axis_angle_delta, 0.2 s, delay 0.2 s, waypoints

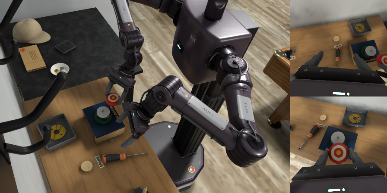R 447 -2 143, 49 29 -82, 52 -86 0, 67. L 483 227 217, 53 -8 -85, -15 -99 0, 100. Base. Camera 681 708 1047, -32 -57 -76, -93 36 12

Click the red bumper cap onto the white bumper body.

right position: 0.6 0.3 0.0; gripper: 5.7
left position: 0.0 0.0 0.0; rotation: -0.83 -0.30 0.47 0.2
base: 0.0 0.0 0.0
